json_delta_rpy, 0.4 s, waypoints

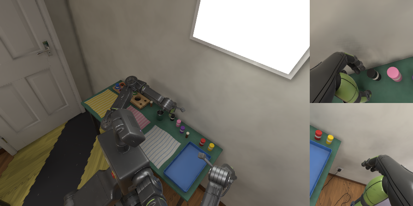R 339 -372 254, 0 0 -100, 100 0 0, 96, tips 15 -12 123, 21 106 124, 4 106 125, -13 107 122, -28 104 102. L 481 150 124, 2 1 -100, -85 -53 -2, 47, tips 15 -16 124, 24 -78 126, 6 -78 126, -10 -41 66, -21 -39 60. Base. Camera -120 -431 1076, 42 55 -72, 83 -56 5

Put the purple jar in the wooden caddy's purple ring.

{"right": {"position": {"x": 0.0, "y": -0.3, "z": 0.0}}, "left": {"position": {"x": 20.2, "y": -103.7, "z": -5.1}, "rotation": {"roll": 0.0, "pitch": 0.4, "yaw": -7.2}, "grip": 0.50, "thumb": {"thumb_x": -0.4, "thumb_y": 0.5, "thumb_z": 0.0}, "middle": {"middle_x": 0.0, "middle_y": 0.1, "middle_z": 0.0}, "ring": {"ring_x": 0.0, "ring_y": 0.0, "ring_z": 0.2}, "little": {"little_x": 0.7, "little_y": 0.3, "little_z": 0.1}}, "base": {"forward": 0.0, "left": -0.3, "turn_left": 0.0}}
